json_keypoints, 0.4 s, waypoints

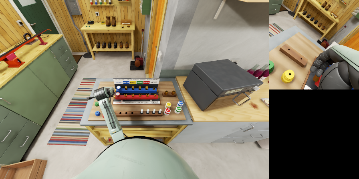R 565 285 1003, 3 1 -100, 99 15 3, 52, tips 19 20 149, 30 91 150, 8 91 150, -13 48 79. Base. Head 7 49. Camera 107 10 1680, 65 8 -75, 12 -99 0
{"arm": {"points": [561.0, 284.1, 1122.8, 529.3, 280.1, 1001.7, 600.3, 290.6, 1004.0], "thumb": [19.4, 20.4, 148.7], "index": [30.5, 91.2, 149.7], "middle": [8.3, 91.4, 149.7], "ring": [-13.3, 48.3, 79.1]}, "base": [0.0, 0.0, 0.000], "head": [0.123, 0.855]}

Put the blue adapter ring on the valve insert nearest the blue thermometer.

{"arm": {"points": [487.0, 352.3, 1081.7, 453.3, 363.2, 961.5, 521.6, 341.2, 961.8], "thumb": [18.9, 20.0, 148.9], "index": [30.5, 91.9, 149.7], "middle": [8.3, 91.5, 149.7], "ring": [-13.3, 48.2, 79.3]}, "head": [0.121, 0.855]}
